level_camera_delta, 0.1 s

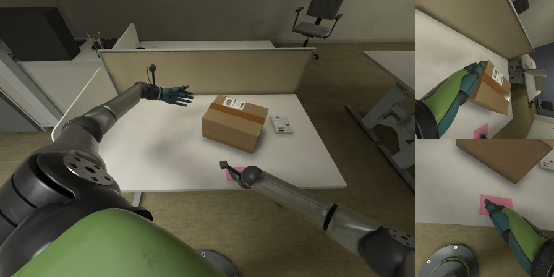R 103 730 307, -34 91 -26, 34 37 87, 26, tips 55 104 74, 26 139 102, 5 150 106, -17 145 98, -40 123 85. L -82 514 674, 95 13 -28, -16 -56 -81, 30, tips 55 -104 75, 27 -143 97, 4 -154 102, -18 -145 97, -40 -122 85. Camera 766, 0 77 63, 100 0 0

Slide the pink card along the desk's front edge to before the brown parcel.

R502482499498500501499t500500500i500504494m498498502r500499500l500500500 L500500500500500500501t501501500i500500500m500500500r500500500l500499500
